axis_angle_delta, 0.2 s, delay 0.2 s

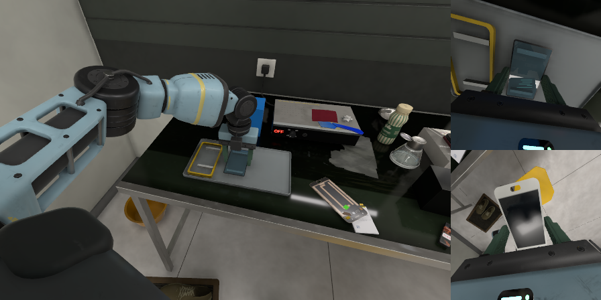R 418 -264 195, 0 0 -100, -1 -100 0, 73. L 643 289 22, 0 -1 -100, 34 -94 1, 66. Base. Camera 202 46 506, 63 41 -66, 55 -84 0

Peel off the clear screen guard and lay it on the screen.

right position: 0.0 0.0 0.0; gripper: 7.1
left position: 0.0 0.0 1.0; gripper: 6.4
base: 0.0 0.0 0.0
